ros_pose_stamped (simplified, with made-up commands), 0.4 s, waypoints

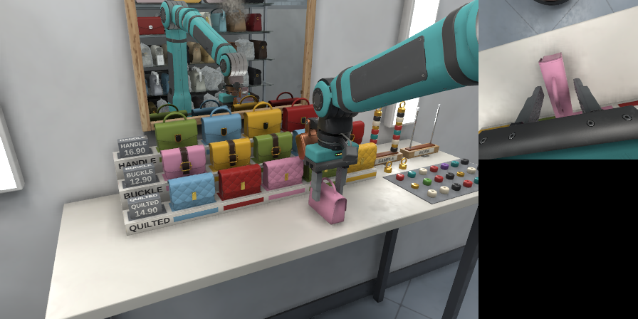R 606 -113 58, 0 0 -100, 5 100 0, 52. Base. Camera 77 345 436, 84 -37 -40, -41 -91 -1
pose: {position: {x: 0.6062, y: -0.1129, z: 0.0578}, orientation: {x: -0.025, y: -1.000, z: 0.001, w: 0.002}}
gripper: {position: 0.0520}
base: {forward: 0.0000, left: 0.0000, turn_left: 0.000}

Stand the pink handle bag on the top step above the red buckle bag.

pose: {position: {x: 0.6060, y: -0.1132, z: 0.0546}, orientation: {x: -0.025, y: -1.000, z: 0.001, w: 0.001}}
base: {forward: -0.0001, left: 0.0000, turn_left: 0.000}
